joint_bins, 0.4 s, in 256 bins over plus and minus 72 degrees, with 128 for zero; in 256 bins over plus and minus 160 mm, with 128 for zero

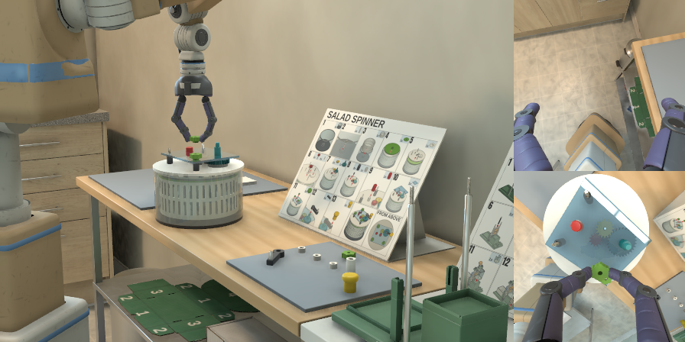R joints 106 33 -118 103 -69 9 -116, 393 -264 214, 0 0 -100, 8 -100 0, 19, tips 0 -17 145, 0 19 146. L joints 115 17 -126 116 -75 -9 -44, 420 272 251, 34 31 -89, 67 -74 0, 126, tips 0 95 133, 0 -94 134. Torso joints 635. Base. Camera -1196 -1069 500, 91 37 -21, 37 -93 -1

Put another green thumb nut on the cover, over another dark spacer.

127 104 126 112 134 135 77 8 128 128 128 128 128 128 128 128 128 128 128 128 128 255 128 128 128 128 128 128 128 128 128 128
